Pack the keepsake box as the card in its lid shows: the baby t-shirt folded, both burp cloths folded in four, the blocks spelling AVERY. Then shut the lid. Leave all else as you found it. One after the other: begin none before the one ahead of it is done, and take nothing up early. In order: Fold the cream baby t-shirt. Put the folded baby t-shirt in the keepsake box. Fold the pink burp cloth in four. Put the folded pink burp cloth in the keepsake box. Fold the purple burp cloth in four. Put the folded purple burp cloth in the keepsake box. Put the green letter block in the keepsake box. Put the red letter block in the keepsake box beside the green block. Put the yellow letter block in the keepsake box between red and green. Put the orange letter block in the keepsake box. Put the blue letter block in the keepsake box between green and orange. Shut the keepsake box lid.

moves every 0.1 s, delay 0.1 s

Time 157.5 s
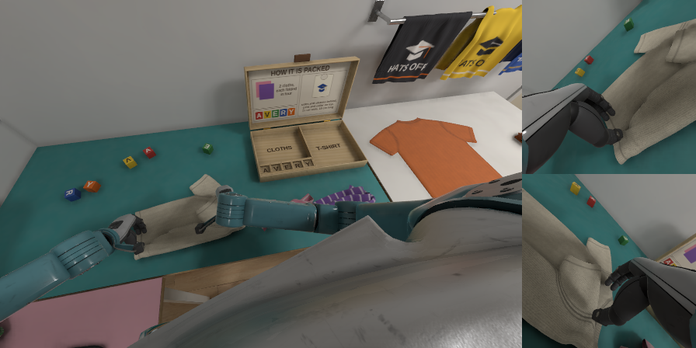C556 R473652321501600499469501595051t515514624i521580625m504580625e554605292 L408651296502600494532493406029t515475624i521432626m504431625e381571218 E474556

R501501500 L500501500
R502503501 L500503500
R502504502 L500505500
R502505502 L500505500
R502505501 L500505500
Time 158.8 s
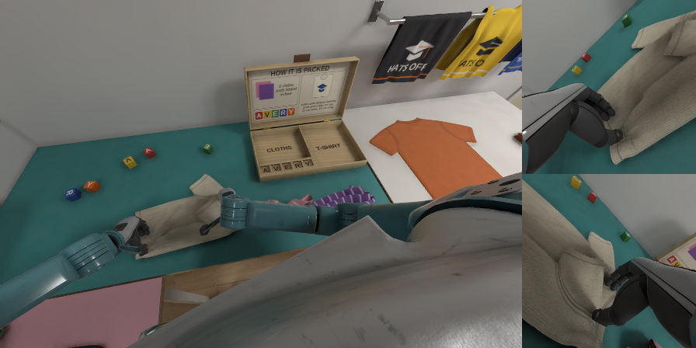C555 R474657322500600499469501595051t515514624i521580625m504580625e554606291 L408656296502600494532494406029t515476624i521432625m504431625e382573219 E474556

Lt500499500
hold
Lt500498501
hold
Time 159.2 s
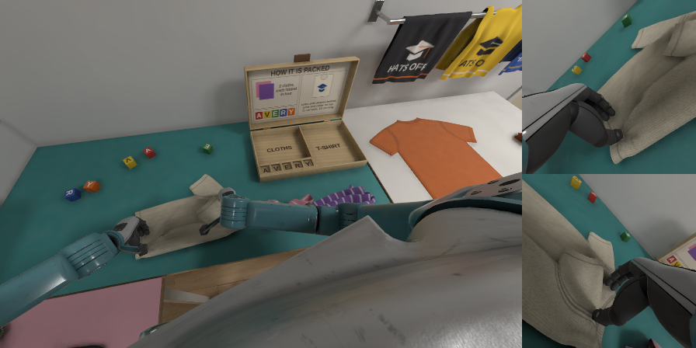C555 R474656321501600499469501595051t515514624i521580625m504580625e555606291 L408656296502600494532493406029t515475624i521432625m504431625e382573219 E474556

hold
R500501500 L499501499
R500502500
Lt500499499
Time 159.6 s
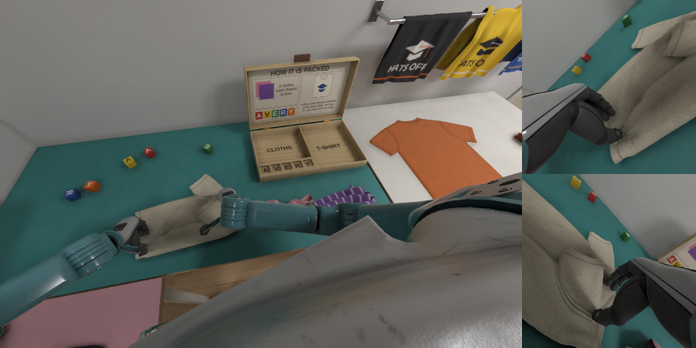C556 R474657321501600499469501595051t515514624i521580625m504580625e555606291 L408656296503600494532493406028t515474625i521432625m504431625e382573219 E474556

R500502500 Lt500499499
L500502500
hold
hold
Rt501501500
Lt501500500
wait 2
Rm500500501 L499502500499499500500
R500501500499501500500 L499502500497499499500
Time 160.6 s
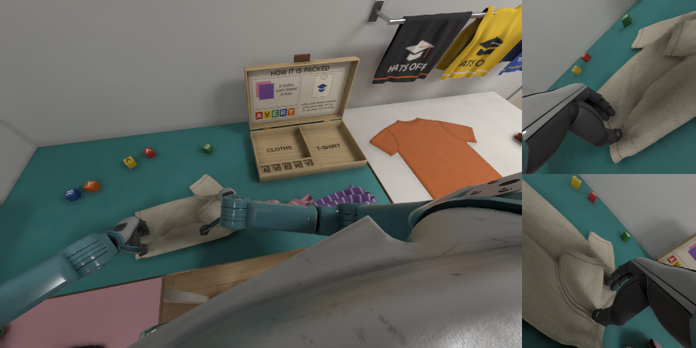C555 R474657321501600499469501595051t515514624i521580625m504580625e555606291 L408656296503600494533493406028t515475624i521432625m504431625e382573219 E474556

Rt500498501i500502501m500502501 Lt500503500i500497500m500498501
R500502499i500503500m500503500 L501501498499500500500
R501502498t500496500i500504500m500505500 L501501497500500501500t500506500i499493500m500495501
R501502497i500504500m500505500 L501502497501500501500t500506500i499494500m500495500
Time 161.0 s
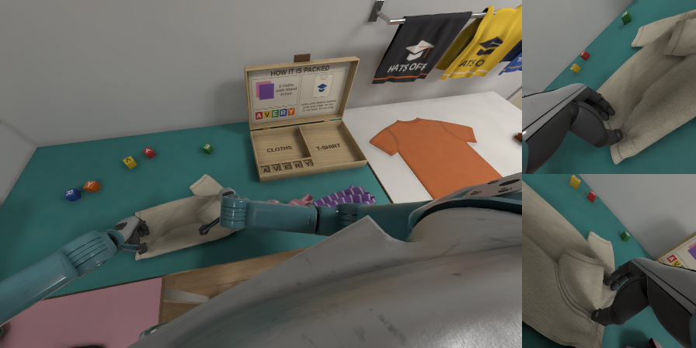C555 R474657321500600499469501595053t515513625i521581626m504581625e555606291 L408656295503600491533491406032t515476624i521430625m504430626e382573219 E474556

Rt500495500i500505500m500506501 L501502497t500507500i499493500m500493500
R500502498t500495500i500505500m500505500 L501501496501500500500t500506500i500493500m500493500
R501502498t501494500i500506499m500506500 L500501497501500500500t500507500i500492500m500492500
R501501498t501495499m500506500 L500502497501500500500t500506500i500493500m500493500
